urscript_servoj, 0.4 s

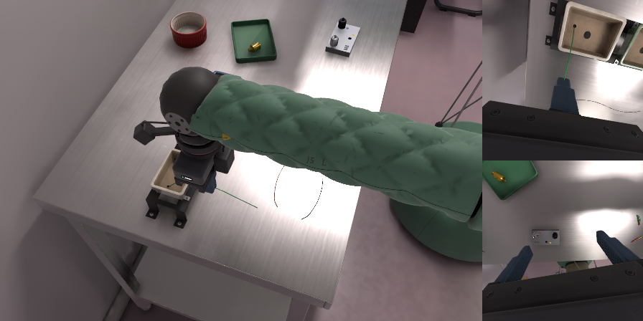R joints 105 30 -84 112 -73 98 -96, 642 7 201, 0 0 -100, 0 -100 0, 110. L joints -51 118 47 86 107 -83 6, 802 604 102, 0 0 -100, -18 -98 0, 0. Torso joints 462. Camera 669 958 720, 12 -55 -83, -98 -17 -2
servoj([1.8265, 0.5266, -1.4630, 1.9522, -1.2826, 1.7022, -1.6838]) # right
rq_move(0) # right
servoj([-0.8986, 2.0638, 0.8164, 1.4967, 1.8761, -1.4522, 0.1081]) # left
rq_move(255) # left
set_torso([0.462])

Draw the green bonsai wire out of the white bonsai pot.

servoj([-0.8209, 2.0223, 0.8123, 1.5451, 1.8684, -1.5065, 0.1214]) # left
